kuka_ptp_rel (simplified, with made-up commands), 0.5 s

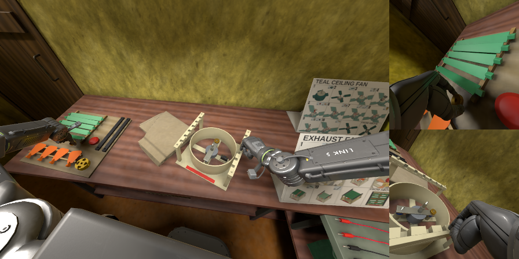R joints -65 145 30 131 -8 -49 126, 466 -93 947, 30 17 -94, 82 45 35, 0, tips 18 37 68, 14 43 105, 5 37 63, -9 34 55, -19 32 50. L joints 79 82 -121 61 64 -35 79, 375 737 841, 0 0 -100, -31 -95 0, 12, tips 13 -21 104, 13 -54 105, 5 -37 56, -8 -34 51, -18 -33 46. Torso joints 748. Base. Head 14 49. Camera 125 20 1416, 64 16 -75, 24 -97 0

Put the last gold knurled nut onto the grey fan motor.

L: PTP_REL {A1 3.65, A2 10.26, A3 6.71, A4 29.60, A5 -16.58, A6 -12.75, A7 5.28}
L: GRIP(0.0)
L: SET_middle({middle_x 0.1, middle_y -0.1, middle_z -3.4})
L: SET_ring({ring_x 0.2, ring_y -0.8, ring_z -3.7})
L: SET_little({little_x -0.2, little_y -1.0, little_z -1.2})
